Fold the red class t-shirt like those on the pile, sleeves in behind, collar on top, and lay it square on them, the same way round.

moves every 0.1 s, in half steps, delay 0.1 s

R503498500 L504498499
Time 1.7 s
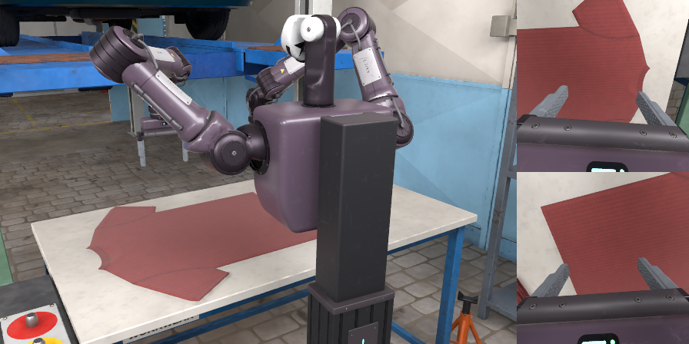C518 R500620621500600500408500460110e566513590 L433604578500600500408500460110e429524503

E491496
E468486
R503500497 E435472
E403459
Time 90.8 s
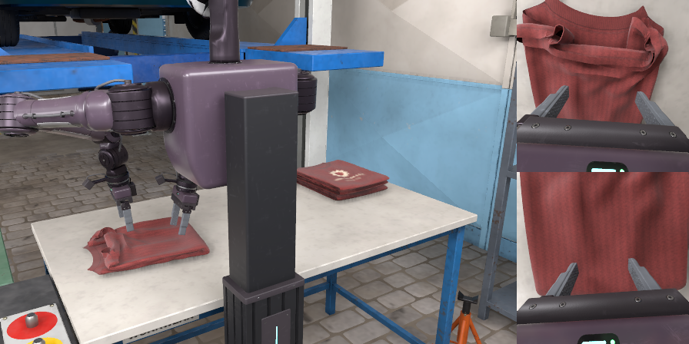C518 R434669605476596486456502590080e503556643 L399659594509599506457499590107e358562532

R504514504499500501500e511524502 L523528496503500497500
R506516505499502501500 L521532495
R506516505 L520534494501500499500
R506514503499500501500 L514534494501500499500
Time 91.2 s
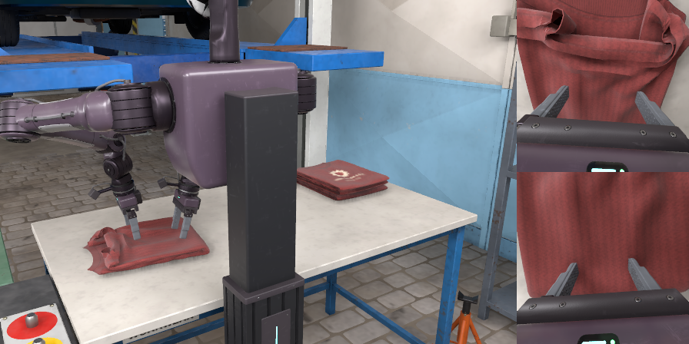C518 R435673607476596485457503590080e505560643 L404667594511599507457499590107e359566533

R503510503 L510530495501500499500
R503508503 L507522498501500499500
R503506500499500501500 L506514497
L504506498
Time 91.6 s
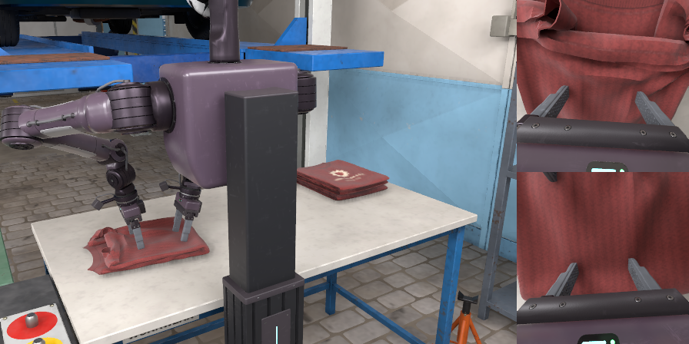C518 R435675607475596485457503590080e506561643 L405672593512599507457499590107e359569533

R503500500
hold
hold
hold
R503504500 L501500499
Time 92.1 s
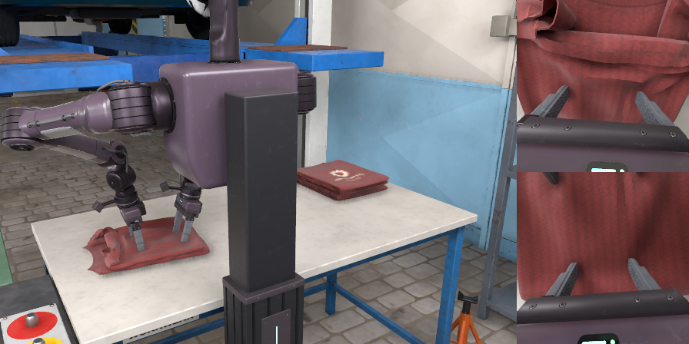C518 R435675607475595484457503590080e506561643 L405673593512599507457499590107e359569534

R503508500e501516499
Re506516500 L498500496
L493498496499500501500
L487498493496500504500
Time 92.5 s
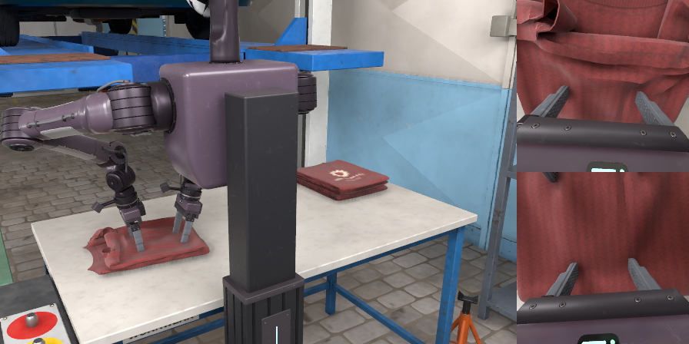C518 R435675607474595485457503590080e507563643 L404673592512599507457499590107e359569533

L481500491497500506500
L477500487496500507500
L474500484496500507500
L474500487496500507500
